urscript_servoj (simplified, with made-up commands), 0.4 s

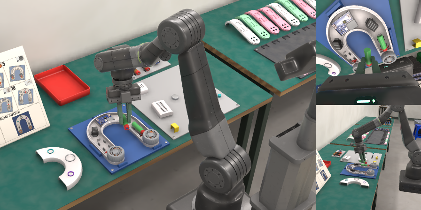R joints -12 35 87 11 75 31, 473 69 79, -31 13 -94, -40 -92 1, 17. Torso joints 355. Base. Camera -643 893 1259, 59 -51 -62, -62 -78 6
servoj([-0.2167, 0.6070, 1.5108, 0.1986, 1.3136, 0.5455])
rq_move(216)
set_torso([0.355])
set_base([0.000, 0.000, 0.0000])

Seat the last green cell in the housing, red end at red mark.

servoj([-0.4381, 0.6595, 1.4580, 0.1500, 1.3434, 0.3885])
rq_move(230)
set_base([0.000, 0.000, 0.0001])
